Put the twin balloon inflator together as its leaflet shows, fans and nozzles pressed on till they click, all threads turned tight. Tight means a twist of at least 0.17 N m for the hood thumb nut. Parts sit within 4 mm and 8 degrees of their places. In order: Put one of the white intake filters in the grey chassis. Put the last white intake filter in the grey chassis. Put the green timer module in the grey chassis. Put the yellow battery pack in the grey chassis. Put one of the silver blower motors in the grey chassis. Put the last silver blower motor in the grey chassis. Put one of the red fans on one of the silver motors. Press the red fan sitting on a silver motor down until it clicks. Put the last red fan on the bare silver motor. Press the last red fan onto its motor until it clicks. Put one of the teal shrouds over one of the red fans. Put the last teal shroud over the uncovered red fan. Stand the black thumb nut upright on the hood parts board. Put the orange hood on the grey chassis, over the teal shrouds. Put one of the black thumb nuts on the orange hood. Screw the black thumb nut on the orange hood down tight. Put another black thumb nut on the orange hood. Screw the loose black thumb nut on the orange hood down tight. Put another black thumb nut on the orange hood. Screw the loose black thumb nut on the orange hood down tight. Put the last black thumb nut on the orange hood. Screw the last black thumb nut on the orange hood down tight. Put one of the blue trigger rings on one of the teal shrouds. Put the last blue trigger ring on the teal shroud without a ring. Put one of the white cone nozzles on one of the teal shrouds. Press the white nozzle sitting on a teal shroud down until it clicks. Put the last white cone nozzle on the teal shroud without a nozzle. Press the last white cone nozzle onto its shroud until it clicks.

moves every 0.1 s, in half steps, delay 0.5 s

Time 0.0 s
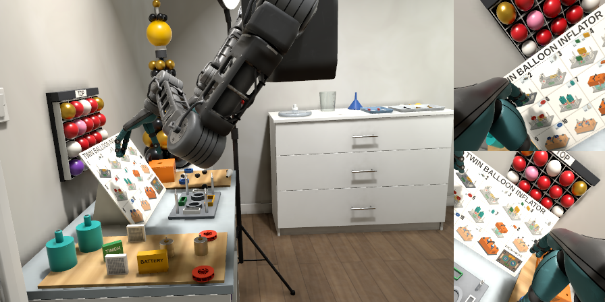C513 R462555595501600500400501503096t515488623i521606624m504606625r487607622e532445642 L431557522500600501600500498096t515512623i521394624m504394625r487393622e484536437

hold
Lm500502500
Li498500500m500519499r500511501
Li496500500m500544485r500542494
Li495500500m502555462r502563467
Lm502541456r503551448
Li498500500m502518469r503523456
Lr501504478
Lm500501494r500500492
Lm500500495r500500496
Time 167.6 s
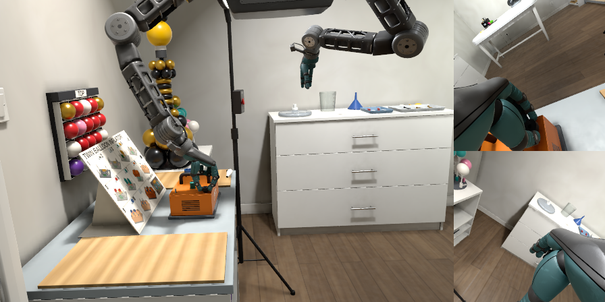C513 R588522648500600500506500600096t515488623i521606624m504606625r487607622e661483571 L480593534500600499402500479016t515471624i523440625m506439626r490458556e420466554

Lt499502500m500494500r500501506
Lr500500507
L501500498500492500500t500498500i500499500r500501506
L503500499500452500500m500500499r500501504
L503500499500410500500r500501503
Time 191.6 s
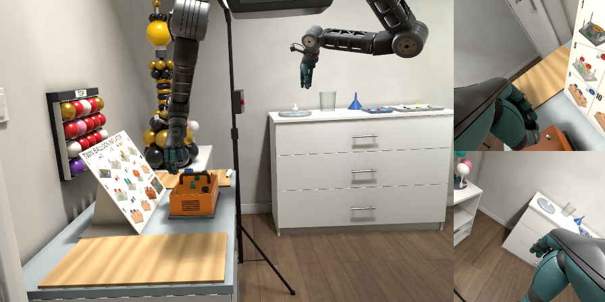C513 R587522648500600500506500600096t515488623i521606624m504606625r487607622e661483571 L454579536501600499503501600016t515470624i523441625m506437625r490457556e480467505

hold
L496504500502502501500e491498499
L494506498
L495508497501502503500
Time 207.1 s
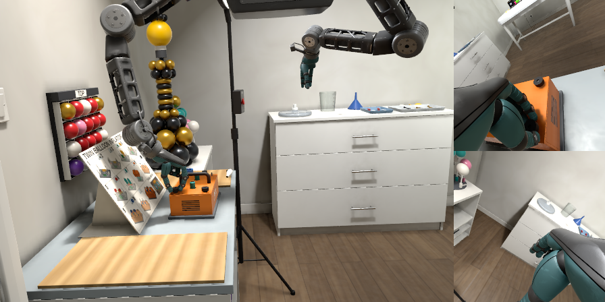C513 R588522648500600500506500600096t515488623i521606624m504606625r487607622e661483571 L455593536500600500411500454016t514472624i524441625m506439626r490457556e418460550

Li500495500m500496499r500503507
L502500504500498500500t501499500r500501506
L503500502500464500500m500502500r500500504
L502500501500418500500i500501500
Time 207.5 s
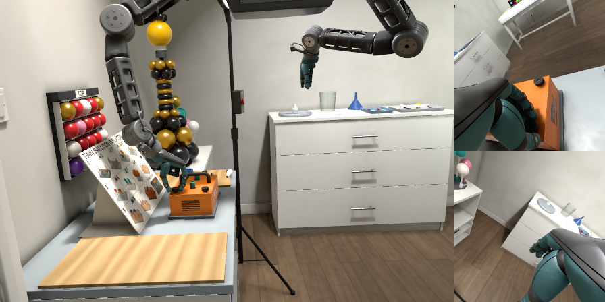C513 R588522648500600500506500600096t515488623i521606624m504606625r487607622e661483571 L454593536500600500412500453024t514475624i524436626m506435626r490457556e418460550

L502500497502390501500r500500502
L499500502501384503500e542504420
L498502503501382503500
L497500501502380501500
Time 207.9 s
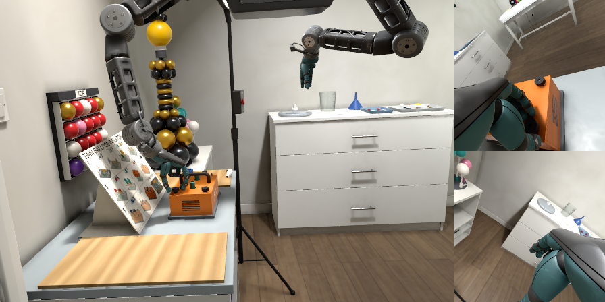C513 R588522648500600500506500600096t515488623i521606624m504606625r487607622e661483571 L455593537500600500413500450032t515476624i524430625m506429625r490460564e418460550

L498500499502380501500
L497500501501382503500
L497500501501382503500
L498500499499382502500
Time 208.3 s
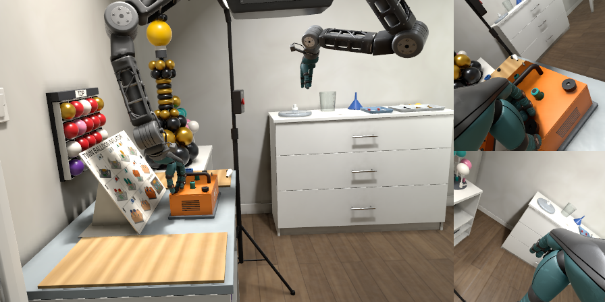C513 R588522648500600500506500600096t515488623i521606624m504606625r487607622e661483571 L455593537500600499473499404031t515476624i524431625m506431625r490459566e424461537

L498500499499382502500
L498500499501382503500
L500500500501382503500e559514471
L500500500499382502500t500499500i500502500m500501500
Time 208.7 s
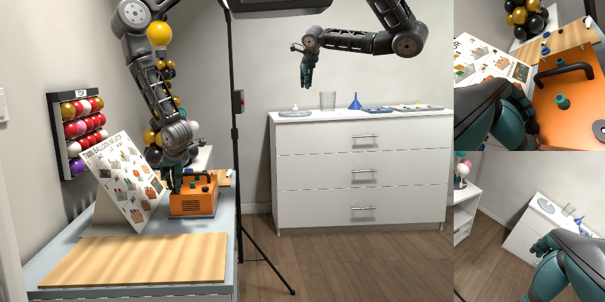C513 R588522648500600500506500600096t515488623i521606624m504606625r487607622e661483571 L454593537500600500556500417031t515476624i524431625m506431625r490459566e435462524

L499500502500384500500t500496500i500505500m500504500e554520487
L501500498500384500500i500505500
L501500498499384502500t500496500i500505500m500504500e552524497
L502500497499386502500t500496500i500505500m500504500
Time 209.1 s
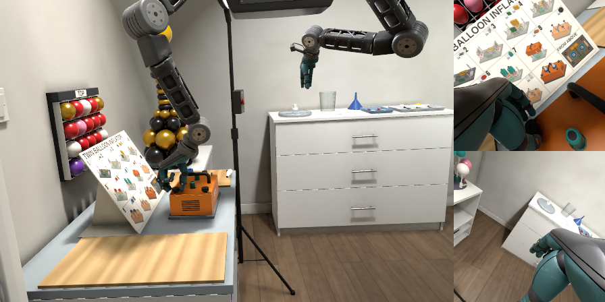C513 R588522648500600500506500600096t515488623i521606624m504606625r487607622e661483571 L453593536500600500599500490031t515476624i524431625m506431625r490459566e447463514

L500500500500452500500t500501500i500505500m500504500
L498500499498544499500i500506500m501504500e500490493
L498500499498602499500t500497499i500502499m500500499
L502500501500616500500t500489498i499503499m500501499r500500498
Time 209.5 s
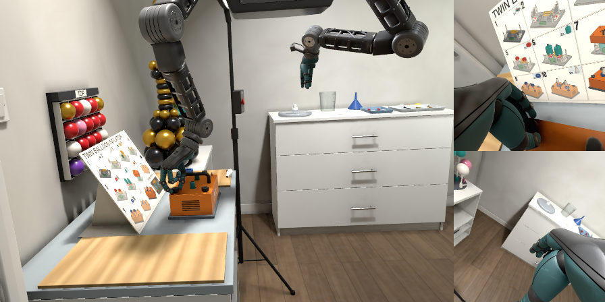C513 R588522648500600500506500600096t515488623i521606624m504606625r487607622e661483571 L453593536500600500572500569023t515473624i524435625m506434625r490459566e459467510

L501500503501618498500t501484496i499504498m500503498r500500497
L503500499500616500500i499505498m500505498e441476510
L501498498500616500500t500487496i499506497m500506498r500500497e427482525
L498498499501616498500i499507498r500500497
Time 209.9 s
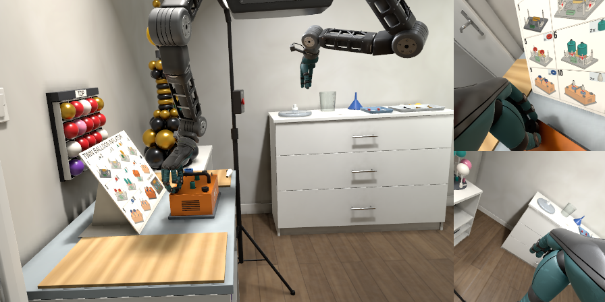C513 R587522648500600500506500600096t515488623i521606624m504606625r487607622e661483571 L453593536500600500564500576020t515474624i524441626m506438625r490459566e465469510

L498498499501616498500t499488497e431488537
L499498497500616500500i499506498r500500497
L498500499498618499500
L498500499498618499500
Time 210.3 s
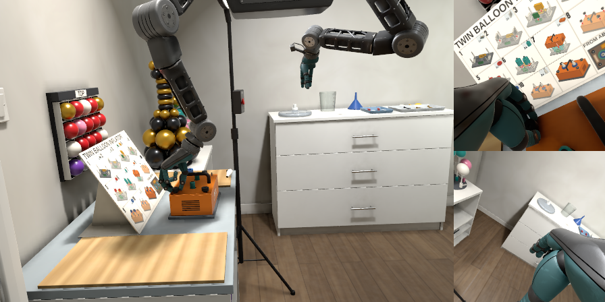C513 R588522648500600500506500600096t515488623i521606624m504606625r487607622e661483571 L454593537499600500600501501016t516470624i524440625m506438624r490459563e455464510

L498498499499616497500t498487496r500499497
L498498499501616498500
L497500498501616498500
L497500501498616499500i499505499r500499499
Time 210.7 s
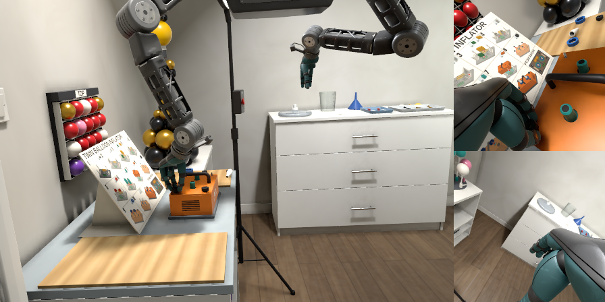C513 R588522648500600500506500600096t515488623i521606624m504606625r487607622e661483571 L454593537499600500566501425016t516470624i524441625m506438624r490459560e441462518

L497498501498616499500
L496498502499616497500
L496500502498584499500
L495500504500536500500
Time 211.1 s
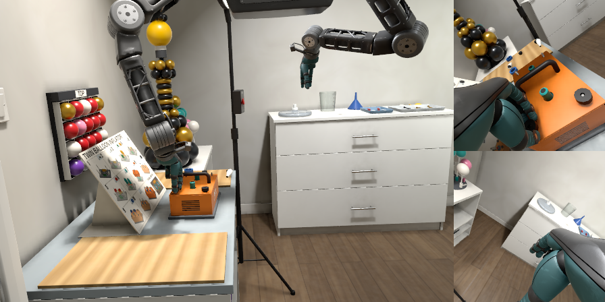C513 R588522648500600500506500600096t515488623i521606624m504606625r487607622e661483571 L455593537500600500486500401016t515470624i524441625m506438625r490458557e429461530

hold
L498498503500500500500
hold
Lt499489497i499505498r500499500
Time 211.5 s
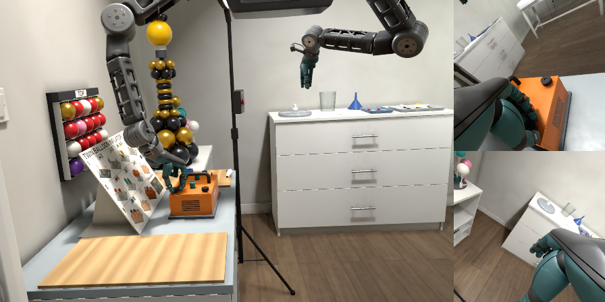C513 R588522648500600500506500600096t515488623i521606624m504606625r487607622e661483571 L455593536500600500418500443016t515470624i524441625m506438625r490458556e420461546

Lt499495499i500502499m500503499
L498500503t500501500i500499500m500499500r500501500
Lt500502500i500497500m500497500r500501500
Lt500504500i500496500m500495500
Lt499506500i500491500m500494500r500501503
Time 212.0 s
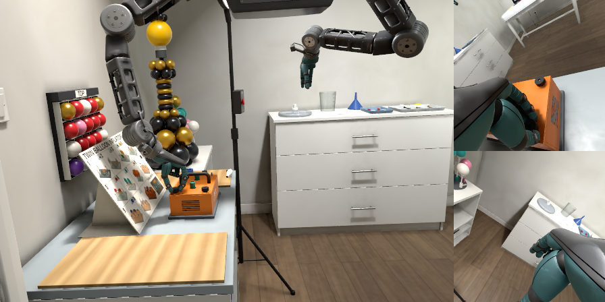C513 R588522648500600500506500600096t515488623i521606624m504606625r487607622e661483571 L455593536500600500413500450016t515470624i524441625m506438625r490457556e418460549

Li500492500m500496500r500501505
Lt500501500i500495500r500502507
L501500498500498500500t500499500r500501506
L502500501500466500500r500500505
L502500501500418500500r500500503e526504441
L503500499500388500500
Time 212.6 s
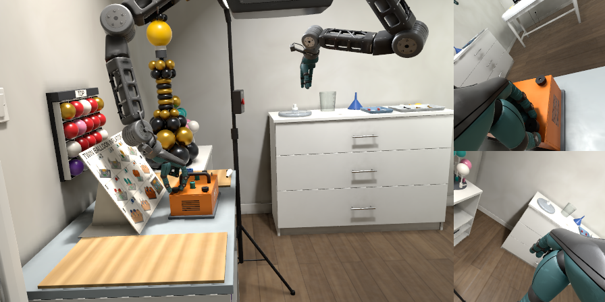C513 R588522648500600500506500600096t515488623i521606624m504606625r487607622e661483571 L455593536500600500414500450025t515475624i524435625m506433625r490458557e418460549

L499500497502380501500
L496500502501380503500
L497500501501380503500
L499500502501380503500e558500428
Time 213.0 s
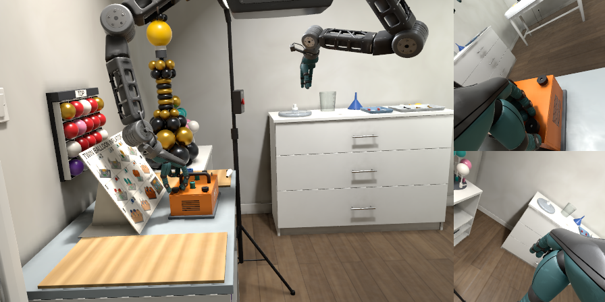C513 R587522648500600500506500600096t515488623i521606624m504606625r487607622e661483571 L455593537500600500419500442030t515476624i524430625m506431625r490460564e419460548

L500500500501380503500
L498500499502380501500
L497500501502380501500
L497500501499380502500
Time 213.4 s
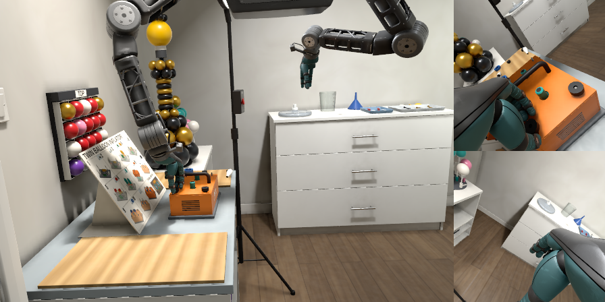C513 R588522648500600500506500600096t515488623i521606624m504606625r487607622e661483571 L454593537500600500489500401030t515476624i524430625m506431625r490460566e427461532

L500500500499380502500e565514465
L500500500501380503500
L498500499499382502500t500498500i500502500m500501500e560520484
L499500497499382502500t500496500i500505500m500504500
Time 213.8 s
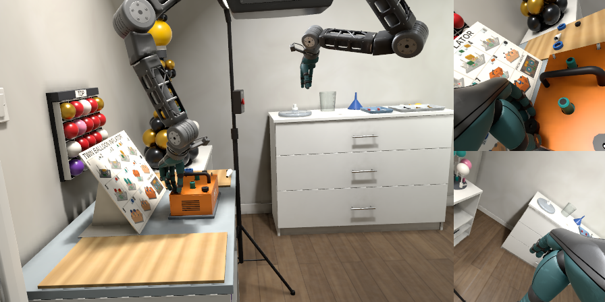C513 R588522648500600500506500600096t515488623i521606624m504606625r487607622e661483571 L454593537500600500570500428030t515476624i524430625m506431625r490460566e440461519

L500500500499382502500t500496500i500505500e556526498
L501500498500382500500t500501500i500505500m500504501
L499500497500384500500t500502500i500505500m500504501e550530508
L501500498500450500500i500505500m500504500
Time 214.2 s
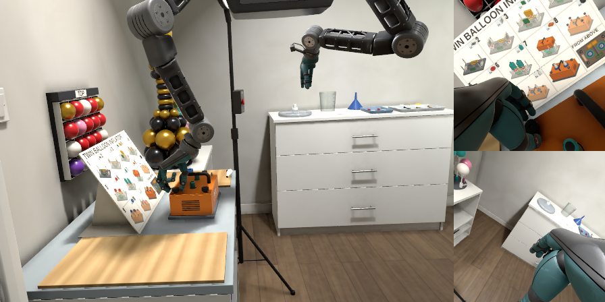C513 R588522648500600500506500600096t515488623i521606624m504606625r487607622e661483571 L453593537500600500600500509030t515476624i524430625m506431625r490460566e453464511

L501500503500544500500i500505500m500506500
L500500500500602500500i500505500m500506500
L501500503500616500500t500498500i500501500m500501500e469472490
L501502506500618500500t501492498i499503498m500501498r500500499
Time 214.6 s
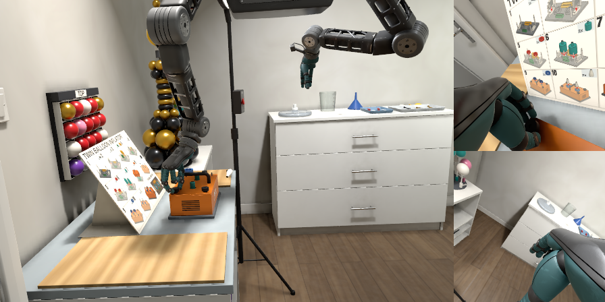C513 R588522648500600500506500600096t515488623i521606624m504606625r487607622e661483571 L453593536500600500557500582023t515474624i524436625m506435625r490460566e466469510

L502502504500616500500t501487497i499505498m500504497r500500497
L502500501501616498500t501486497i498507498m499506497e435478513
L502498501499616497500t500488497r500500497e422484526
L500498500500616500500t500488497i498508497m500508497r500500497
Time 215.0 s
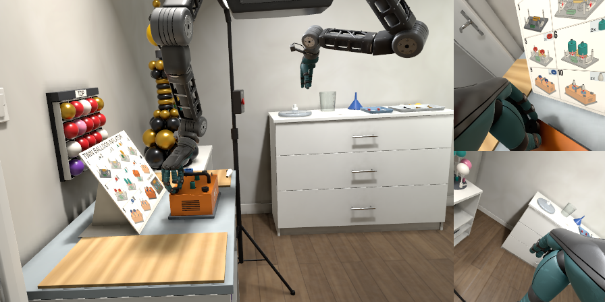C513 R588522648500600500506500600096t515488623i521606624m504606625r487607622e661483571 L453593536500600500565500576020t515475624i524441626m506440626r490460566e465468509

L501500498501616498500t499488497e429492540
L501500498499616497500m500507497r500500497
L501498498498614499500
L501500498500614500500r500499497
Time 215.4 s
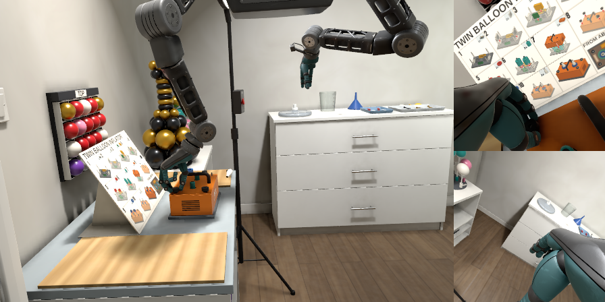C513 R588522648500600500506500600096t515488623i521606624m504606625r487607622e661483571 L453593537500600500600500500016t516472624i524441625m506439625r490460564e455463510

L499500497501616498500
L499498497499616497500
L499498497498616499500r500499498
L499500497498616499500
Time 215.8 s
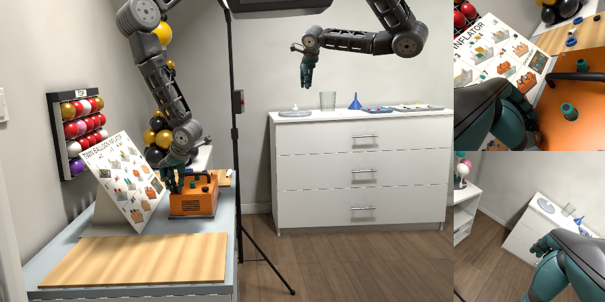C513 R587522648500600500506500600096t515488623i521606624m504606625r487607622e661483571 L454594537500600500565500424016t516472624i523441625m507440625r490460560e440461518

L498500496499614497500
L497498498499580497500r500499499
L496498500498536499500
hold
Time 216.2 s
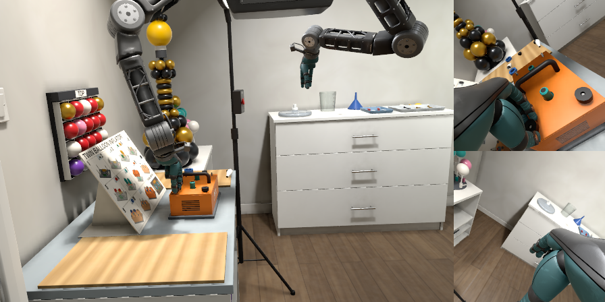C513 R588522648500600500506500600096t515488623i521606624m504606625r487607622e661483571 L455594537500600500485500401016t516472624i523441625m506439625r490459558e428461531

hold
L498500499500500500500
hold
hold
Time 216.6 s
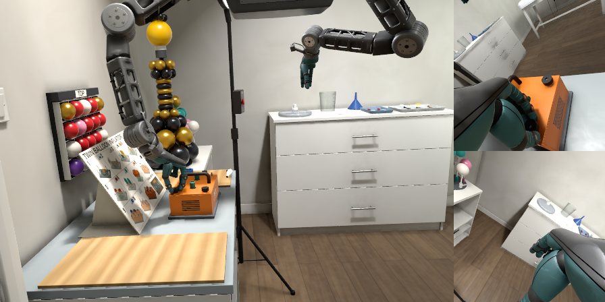C513 R588522648500600500506500600096t515488623i521606624m504606625r487607622e661483571 L455594536500600500421500439016t515471624i523441625m506439625r490458556e420460546

hold
Lt500491498i499506498m500506498
L497498501500496500500t500497499i500502499m500502499
Lt500501500i500499500m500499500
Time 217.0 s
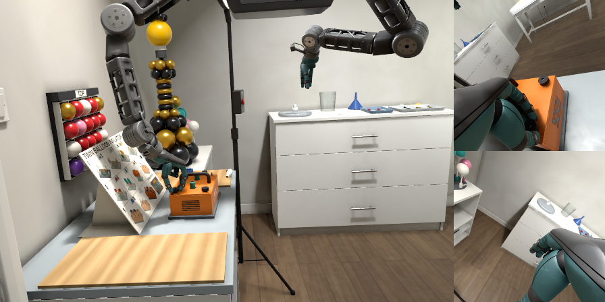C513 R588522648500600500506500600096t515488623i521606624m504606625r487607622e661483571 L455594536500600500418500443016t515471624i523441625m506439625r490457555e419460547

L499500502500496500500t500503500i500497500m500497500
Lt500506500i499496500m500496500
Li500491499m500494499r500502505
Lt500502500m500494499r500501506
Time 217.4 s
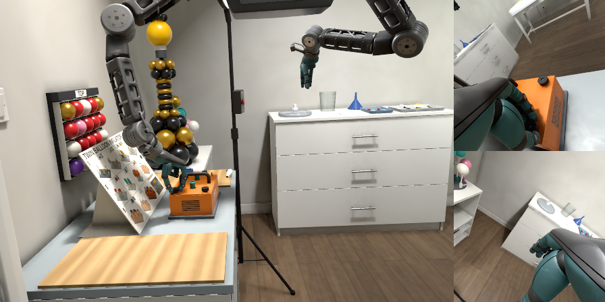C513 R588522648500600500506500600096t515488623i521606624m504606625r487607622e661483571 L455594536500600500418500443016t514471624i523441625m506438626r490457555e419460547

Li500495500m500497499r500500507
L501500503500492500500i500499500r500501506
L502500504500452500500m500501500
L502500504500408500500i500501500r500501503
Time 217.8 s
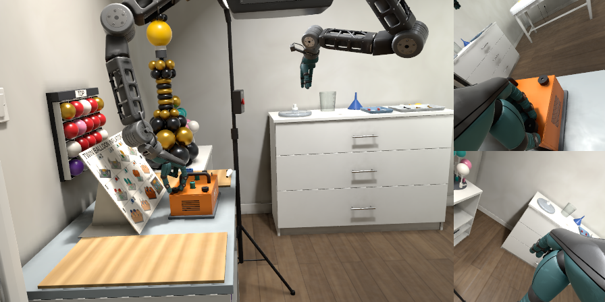C513 R588522648500600500506500600096t515488623i521606624m504606625r487607622e661483571 L455594536500600500418500442025t514475624i523436625m506434626r490457555e419460547

L501500498502388501500
L497502501501384503500e549502420
L497500501501382503500
L498500499501382503500
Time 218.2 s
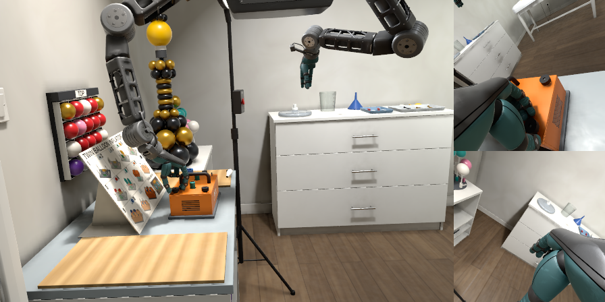C513 R587522648500600500506500600096t515488623i521606624m504606625r487607622e661483571 L455594537500600500422500437031t514476624i523430625m506430625r490459564e419460546

L497500501501382503500
L496500502501382503500
L497500501501382503500
L498500499502382501500
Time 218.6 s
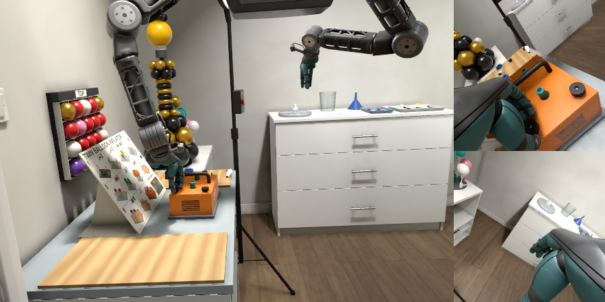C513 R587522648500600500506500600096t515488623i521606624m504606625r487607622e661483571 L454594537500600500492500400030t514476624i523431625m506430625r490460566e427461533

L498500499500382500500
L498500499499384502500e562514473
L500500500499384502500
L500500500499384502500t501496500i500504500m500504500e557522489
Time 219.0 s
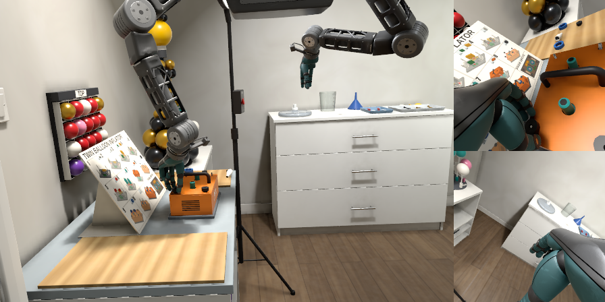C513 R588522648500600500506500600096t515488623i521606624m504606625r487607622e661483571 L454594537500600500570500429030t514476624i523431625m506430625r490460566e438461520

L501500498499384502500
L500500500499384502500i500504500m500504500e555528499
L501500498499384502500t500502500i500504500m500504500
L501500498500400500500i500504500m500504500e542526508
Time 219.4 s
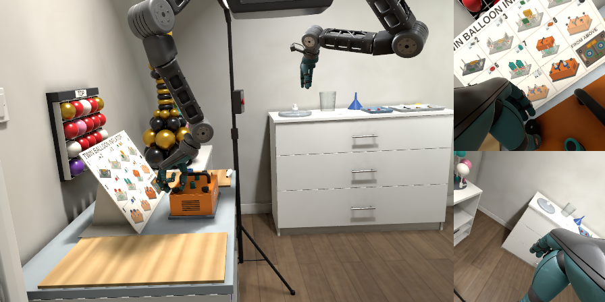C513 R588522648500600500506500600096t515488623i521606624m504606625r487607622e661483571 L453594536500600500600500507030t514476624i523431625m506430625r490460566e452463511

L501500498500478500500i500504500m500504500
L497500501500562500500i500504500m500504500
L499500502500602500500i500504500m500499500
L501500503500602500500i500504500e474474488
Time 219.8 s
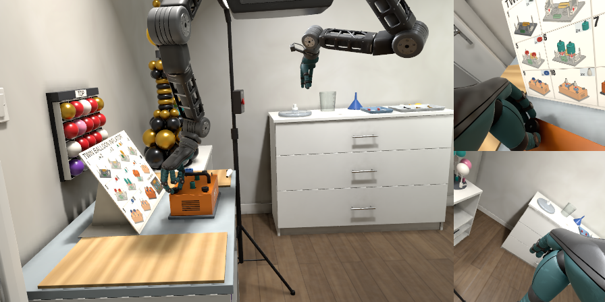C513 R588522648500600500506500600096t515488623i521606624m504606625r487607622e661483571 L453594536500600500559500581023t515473624i523435625m506435625r490460566e465468510

L502500504501564498500i500505500
L503500499501524498500t501496500i500501500m500502500
L502500501500504500500t501491499i499503499m500505499r500500498
Lt501487497i499505497m500507498r500500497
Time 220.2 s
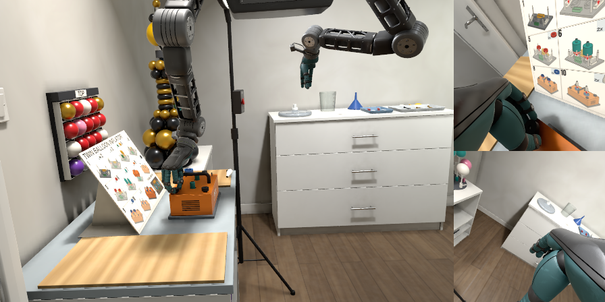C513 R588522648500600500506500600096t515488623i521606624m504606625r487607622e661483571 L453593536500600500560500580022t515476624i524440625m506439625r490460566e467470510

Lt501492498i499505498m500504498
L500500500500504500500t500491498i499506498m500505498r500500497
L500500500500530500500t501486496i498509497m499508497r500500497
L500500500500558500500t501485496
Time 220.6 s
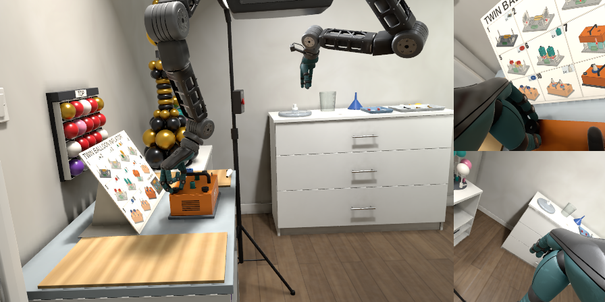C513 R587522648500600500506500600096t515488623i521606624m504606625r487607622e661483571 L453593536500600500586500551020t515475624i524441626m506438625r490460566e463466508

L500500500500572500500t501483495i498511496m499510496r500500497
L500500500501576498500
L500500500501576498500t501480494i498511496m500510496r500499497e452484512
L501500498500574500500t501477493i498512496m500511496
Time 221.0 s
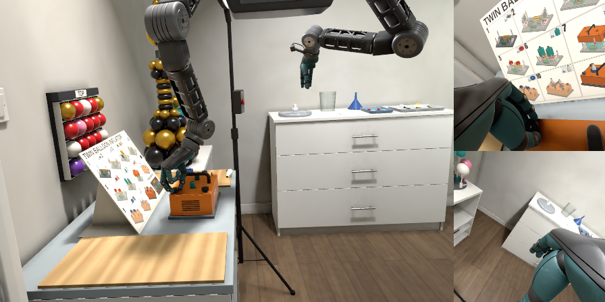C513 R587522648500600500506500600096t515488623i521606624m504606625r487607622e661483571 L453593536500600500588500548017t515472624i524441625m506439625r490459562e464466508

L501500498500574500500t501474491i498513495m500512495r500499498
L501500498498574499500r500499499
L501500498498574499500
L501500498500576500500r499499499
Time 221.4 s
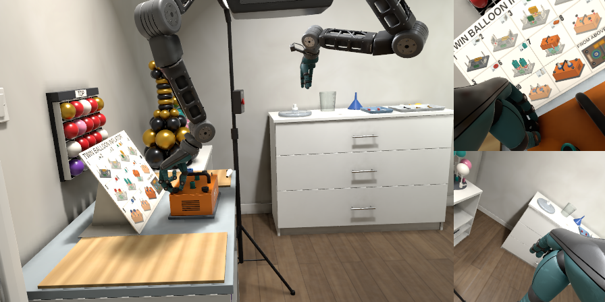C513 R588522648500600500506500600096t515488623i521606624m504606625r487607622e661483571 L453594537500600500600500497016t516472624i524442625m506441624r490459559e457463509

L499500497501576498500
L499500497501574498500
L499500497498574499500e446504551
L499500497498574499500e444506562
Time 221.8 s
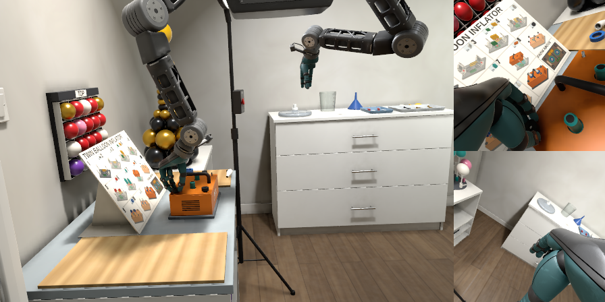C513 R588522648500600500506500600096t515488623i521606624m504606625r487607622e661483571 L454594537500600500584500445015t516472624i525443625m506441625r490458557e448461512

L499500497500576500500
L498500496500576500500
L498500496498574499500
L497500498498574499500
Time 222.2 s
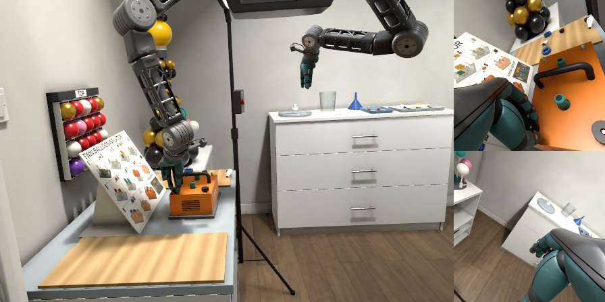C513 R588522648500600500506500600096t515488623i521606624m504606625r487607622e661483571 L454594537500600500542500409015t516471624i525443625m506440625r489457556e439460519

L497500498498574499500
L497500498498574499500
L497500498498576499500
L497500498500570500500t501476491m499514493
